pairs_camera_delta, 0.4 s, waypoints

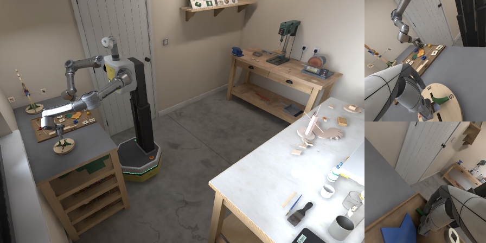R -1046 -145 2238, -1 81 59, 58 -48 66, 1, tips 18 38 122, 19 63 123, 7 48 77, -11 43 69. L -942 116 1700, 1 81 59, 28 56 -78, 16, tips 16 -28 122, 17 -73 124, 7 -47 80, -11 -43 71. Base. Camera 2081, 0 -81 -59

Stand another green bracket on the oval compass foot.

R: position x=+1 y=-8 z=-6 grip=-1 thumb thumb_x=+1 thumb_y=+11 thumb_z=-4 index index_x=+1 index_y=-9 index_z=-4 middle middle_x=+0 middle_y=+0 middle_z=-4 ring ring_x=+0 ring_y=+0 ring_z=-5 | L: position x=+0 y=+0 z=+0 grip=+1 thumb thumb_x=+0 thumb_y=+0 thumb_z=+0 index index_x=+0 index_y=+0 index_z=+0 middle middle_x=+0 middle_y=+0 middle_z=+0 ring ring_x=+0 ring_y=+0 ring_z=+0 | base forward=+0 left=+0 turn_left=+0.0
